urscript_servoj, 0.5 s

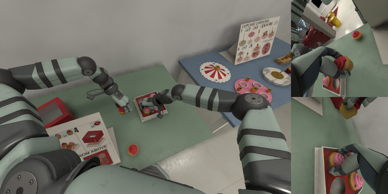R joints 89 12 70 89 32 -2 -93, 454 91 39, 0 0 -100, 17 99 0, 46, tips 13 9 105, 20 68 106, 6 68 105, -8 34 52. L joints 110 61 66 114 56 -35 -137, 376 201 135, 0 0 -100, 31 95 0, 44, tips 13 -9 105, 20 -66 106, 6 -66 105, -8 -35 52. Torso joints 784. Base. Head 14 55. Camera 125 19 657, 56 14 -82, 24 -97 0
servoj([1.5589, 0.2026, 1.2131, 1.5493, 0.5667, -0.0277, -1.6156]) # right
rq_move(109) # right
set_thumb([0.013, 0.009, 0.105]) # right
set_index([0.020, 0.068, 0.106]) # right
set_middle([0.006, 0.068, 0.105]) # right
set_ring([-0.008, 0.034, 0.052]) # right
servoj([1.9196, 1.0653, 1.1552, 1.9970, 0.9818, -0.6162, -2.3891]) # left
rq_move(115) # left
set_thumb([0.013, -0.009, 0.105]) # left
set_index([0.020, -0.066, 0.106]) # left
set_middle([0.006, -0.066, 0.105]) # left
set_ring([-0.008, -0.035, 0.052]) # left
set_torso([0.784])
set_base([0.000, 0.000, 0.0000])
set_head([0.2438, 0.9583])

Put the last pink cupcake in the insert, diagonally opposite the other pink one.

servoj([1.5971, 0.2096, 1.2276, 1.5769, 0.5889, -0.0376, -1.5844]) # right
rq_move(51) # right
set_thumb([0.012, 0.001, 0.105]) # right
set_index([0.020, 0.077, 0.106]) # right
set_middle([0.006, 0.077, 0.105]) # right
set_ring([-0.008, 0.034, 0.054]) # right
servoj([1.9203, 1.0660, 1.1555, 1.9983, 0.9820, -0.6159, -2.3884]) # left
rq_move(162) # left
set_thumb([0.013, -0.012, 0.105]) # left
set_index([0.019, -0.064, 0.105]) # left
set_middle([0.005, -0.064, 0.105]) # left
set_base([0.000, 0.000, 0.0001])
set_head([0.2429, 0.9553])
